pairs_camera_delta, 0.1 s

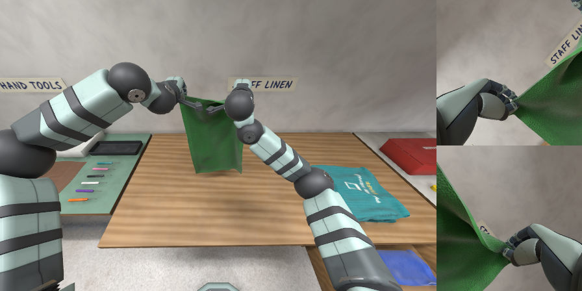R 78 -171 535, 18 11 98, 10 -99 10, 0, tips 12 39 102, 15 51 106, 2 48 105, -11 43 102. L -128 -173 530, -3 17 99, 3 99 -16, 0, tips 16 -37 103, 22 -47 105, 4 -46 105, -11 -41 102. Base. Head 0 42. Camera 1534, 0 -74 -67

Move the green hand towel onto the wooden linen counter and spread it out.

R: position x=+0 y=+0 z=+0 thumb thumb_x=+4 thumb_y=+20 thumb_z=-12 index index_x=+1 index_y=-20 index_z=-8 middle middle_x=+1 middle_y=-8 middle_z=-4 ring ring_x=+0 ring_y=+0 ring_z=+0 | L: position x=+0 y=+0 z=+0 thumb thumb_x=+0 thumb_y=-23 thumb_z=-12 index index_x=-6 index_y=+15 index_z=-7 middle middle_x=+0 middle_y=+8 middle_z=-4 ring ring_x=+0 ring_y=+0 ring_z=+0 | base forward=+0 left=+0 turn_left=+0.0
